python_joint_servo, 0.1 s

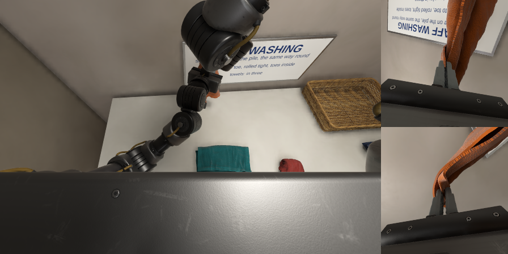R joints 130 -10 -132 122 -85 -55 -10, 611 -63 587, 98 9 -15, -17 44 -88, 7. L joints 23 -8 -53 109 39 -53 -11, 578 -89 415, 89 -41 -22, 42 91 0, 3. Torso joints 942. Base. Head 0 63. Camera 114 0 818, 45 0 -89, 0 -100 0
right.servo_j([2.273, -0.167, -2.300, 2.137, -1.477, -0.958, -0.176])
right.gripper.move(0.007)
left.servo_j([0.409, -0.134, -0.922, 1.897, 0.677, -0.924, -0.200])
left.gripper.move(0.003)
torso.move(0.942)
base.move(0.000, 0.000, 0.000)
head.move(0.000, 1.099)

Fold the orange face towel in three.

right.servo_j([2.274, -0.172, -2.296, 2.130, -1.478, -0.952, -0.178])
right.gripper.move(0.006)
left.servo_j([0.408, -0.129, -0.919, 1.903, 0.668, -0.926, -0.193])
left.gripper.move(0.004)
base.move(0.000, 0.000, -0.069)
head.move(-0.002, 1.098)
